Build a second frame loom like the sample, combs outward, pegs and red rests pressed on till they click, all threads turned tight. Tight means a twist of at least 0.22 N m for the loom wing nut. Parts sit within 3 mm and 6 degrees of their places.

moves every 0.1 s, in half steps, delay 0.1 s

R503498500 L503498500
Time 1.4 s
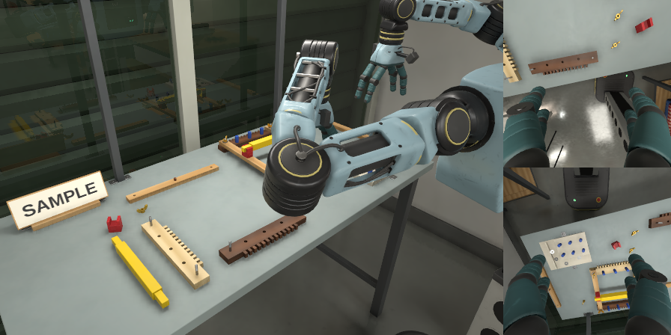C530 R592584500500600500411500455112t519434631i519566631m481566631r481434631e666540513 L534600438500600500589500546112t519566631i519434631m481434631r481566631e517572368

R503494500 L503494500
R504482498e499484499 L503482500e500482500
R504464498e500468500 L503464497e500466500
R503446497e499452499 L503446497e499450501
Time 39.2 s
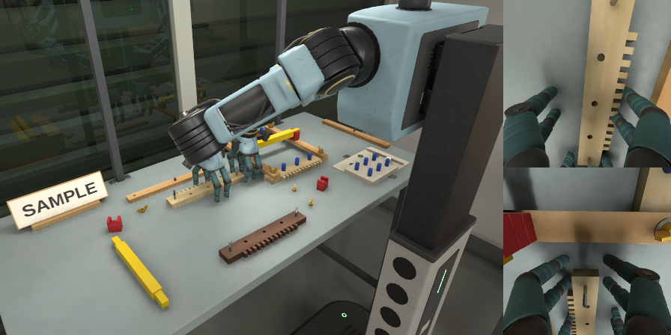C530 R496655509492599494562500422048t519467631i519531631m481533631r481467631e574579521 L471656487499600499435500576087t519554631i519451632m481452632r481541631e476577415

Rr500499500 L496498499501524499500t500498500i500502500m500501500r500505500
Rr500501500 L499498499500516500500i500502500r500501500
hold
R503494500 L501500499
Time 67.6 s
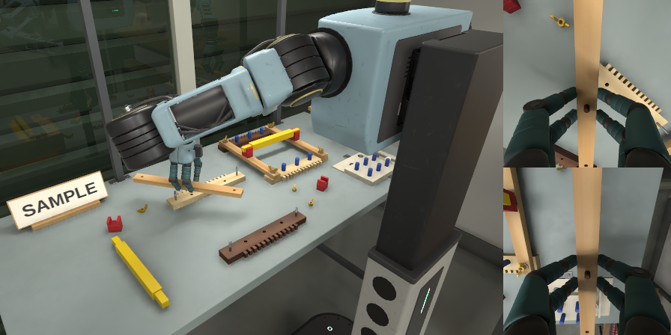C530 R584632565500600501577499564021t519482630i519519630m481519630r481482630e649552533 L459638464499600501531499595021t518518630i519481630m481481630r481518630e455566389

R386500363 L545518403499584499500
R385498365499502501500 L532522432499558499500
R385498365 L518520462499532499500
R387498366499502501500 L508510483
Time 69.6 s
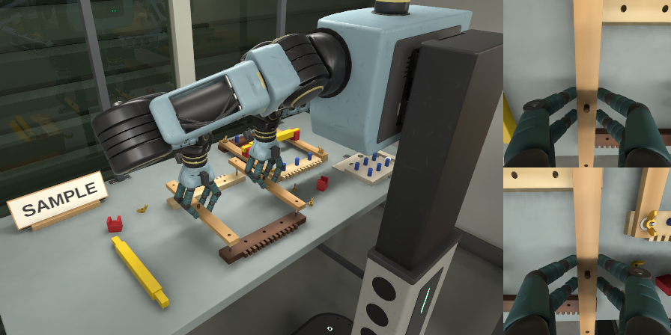C530 R511642478500600501579500562021t519482630i519519630m481519630r481482630e575586520 L468642444500600500579500562021t518518630i519481630m481481630r481518630e458558374

R503498500
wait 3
R504498501 L504498501
R506500503t500525488i500459473m500460473r500540474 L506498503
hold
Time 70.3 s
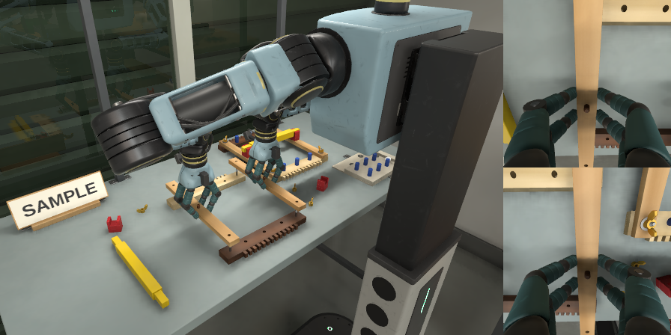C530 R511642478500600500579500562021t519482630i519519630m481519630r481482630e575586520 L468642444500600500579500562021t518518630i519481630m481481630r481518630e458558374

hold
R503498500
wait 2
R501500501 L503500500t501473487i500542472m500542472
R501504501 L503502500
R501506501 L503506500
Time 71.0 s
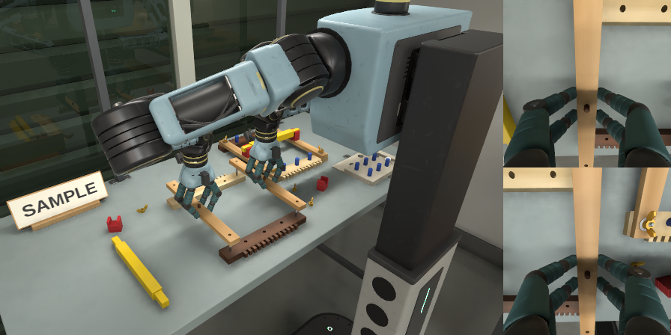C530 R511643479500600500579500562021t519482630i519519630m481519630r481482630e575586520 L468643445500600500579500562021t519518630i519481630m481481630r481518630e458559375

R503508500 L503508500
R503508500 L503508500
R503510500 L503510500
R503510500 L503510500
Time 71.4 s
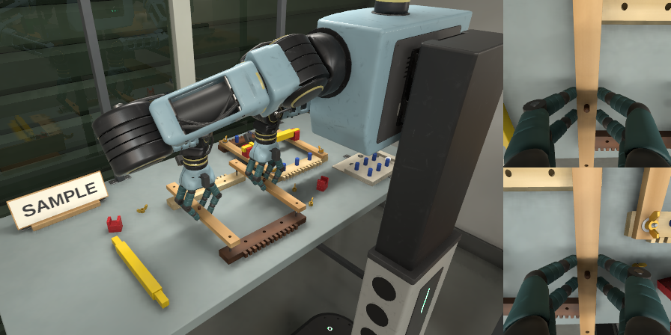C530 R511644479500600500579500562021t519482630i519519630m481519630r481482630e576586520 L468644445500600500579500562021t519518630i519481630m481481630r481518630e458560375

R503508500 L503508500
R503504500
R503502500
hold
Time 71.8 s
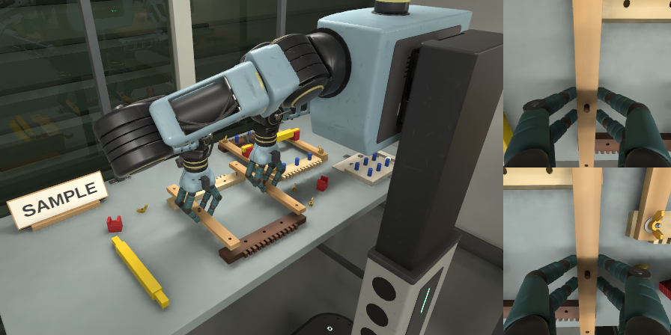C530 R511646479500600500579500562021t519482630i519519630m481519630r481482630e576587520 L468646445500600500579500562021t519518630i519481630m481481630r481518630e458560375

hold
hold
R503504500 L503506500
R503512500 L503512500
R503520500 L503520500
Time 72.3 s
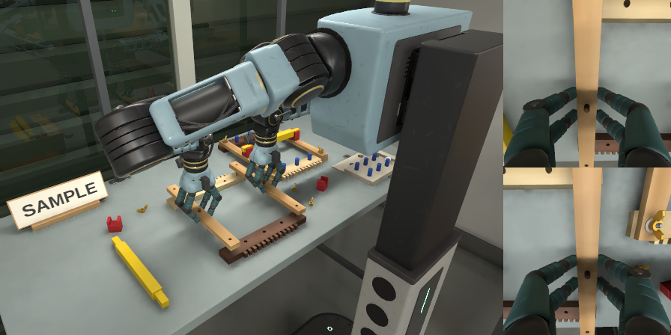C530 R511646479500600500579500562021t519482630i519519630m481519630r481482630e576587520 L468646445500600500579500562021t519518630i519481630m481481630r481518630e458560376

R503524500 L503524500
R504524498 L503524497
R504520498 L503520497
L504514498
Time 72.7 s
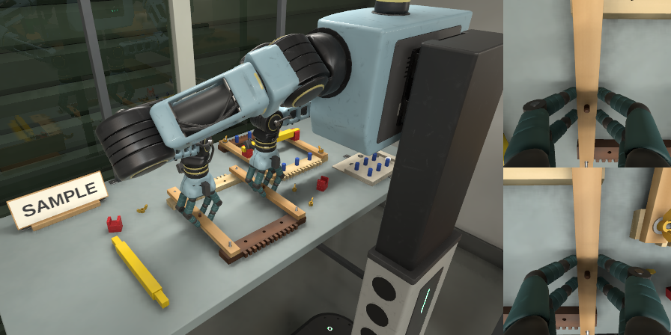C530 R511650479500600501579500562021t519482630i519519630m481519630r481482630e576588519 L468650445500600500579500562021t519518629i519481630m481481630r481518630e458562376

R501506501
hold
R500500500 Lt500472486i500541473m500541473
hold
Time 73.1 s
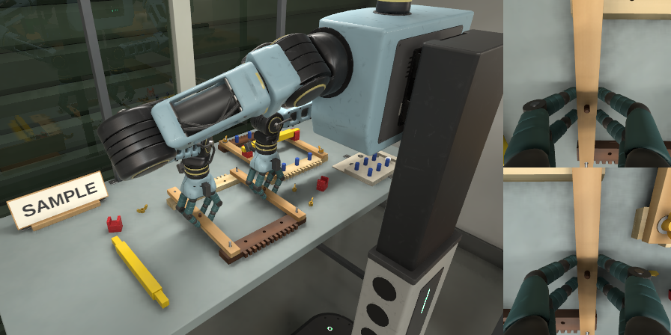C530 R512652479500600500579500562021t519482630i519519630m481519630r481482630e576588518 L468650445499600501579500562021t519518629i519481630m481481630r481518630e458562376

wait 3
R500500500
hold
hold
L501504499
L501496499496500496500
R500498500 L501488499494500495500
L503482500494500495500
L503484500
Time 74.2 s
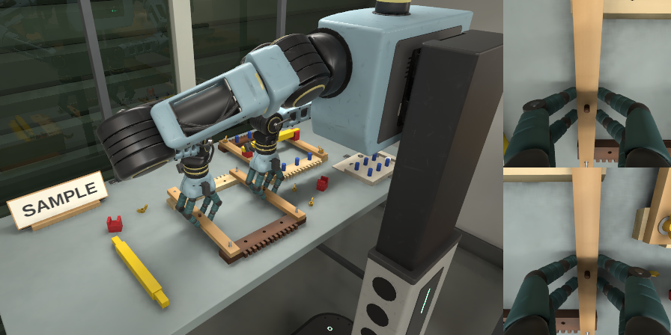C530 R511652479500600500579500562021t519482630i519519630m481519630r481482630e576588518 L468649445500600500579500562021t519518629i519481630m481481630r481518630e458562376

Rt500524489
hold
hold
L503498500501500501500
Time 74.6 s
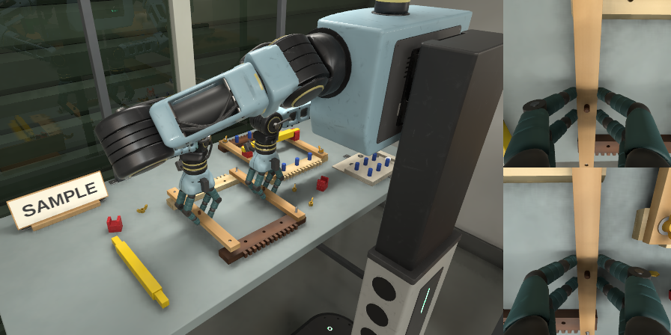C530 R511652479500600500579500562021t519482630i519519630m481519630r481481630e576588519 L468648445502600498579500562021t519518629i519481630m481481630r481518630e458562377

L503500500503500503500
hold
L503500497
L503500497
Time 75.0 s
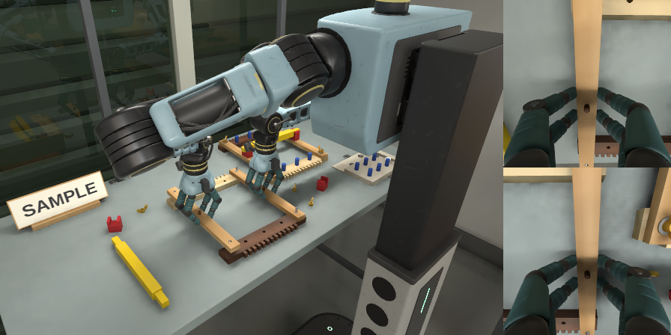C530 R511652479500600500579500562021t519482630i519519630m481519630r481481630e576588519 L468648445501600499579500562021t519518629i519481630m481481630r481518630e458561376

L503500497
L504500498
hold
L504500501
hold
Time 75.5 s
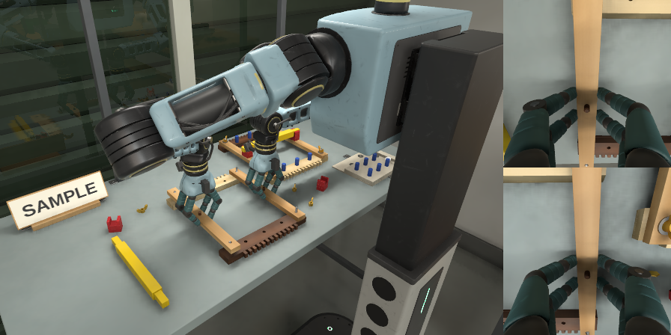C530 R511652479500600500579500562021t519482630i519519630m481519630r481481630e576588518 L468648444501600499579500562021t519518629i519481630m481481630r481518630e458561376

L503500503
L500500503
L500500500
hold
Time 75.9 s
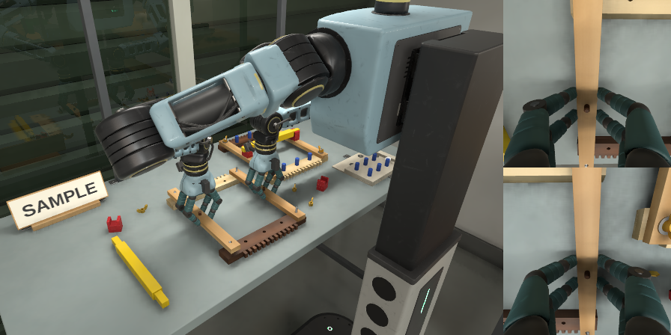C530 R511652479500600500579500562021t519482630i519519630m481519630r481481630e576588518 L468648445501600499579500562021t519518629i519481630m481481630r481518630e458562376

L503500497
L503500497
L504504498
L503510500
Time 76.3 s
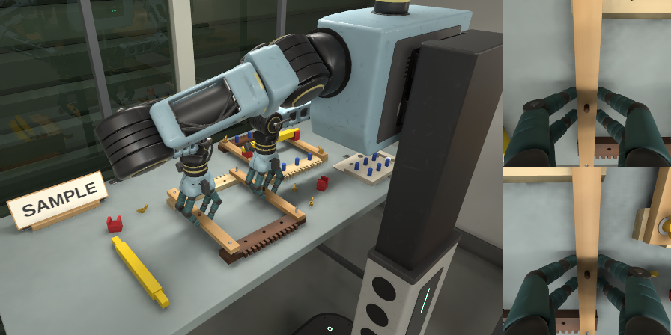C530 R511652479500600500579500562021t519482630i519519630m481519630r481481630e576588518 L468649444501600499579500562021t519518629i519481630m481481630r481518630e458562376

L504514501
L503514500
hold
hold
